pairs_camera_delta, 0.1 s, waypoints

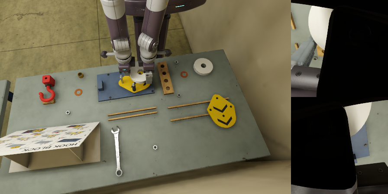R -94 -121 809, 0 39 92, 2 92 -39, 0. L 16 -123 810, 2 39 92, -3 -92 39, 94. Base. Camera 816, 0 -40 -92

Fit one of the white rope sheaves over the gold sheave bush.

R: position x=+6 y=+2 z=-2 rotation rx=-0.3 ry=+0.7 rz=+0.0 grip=+1 | L: position x=-8 y=+1 z=-2 rotation rx=-0.6 ry=-0.8 rz=+1.0 | base forward=-11 left=+0 turn_left=+0.0
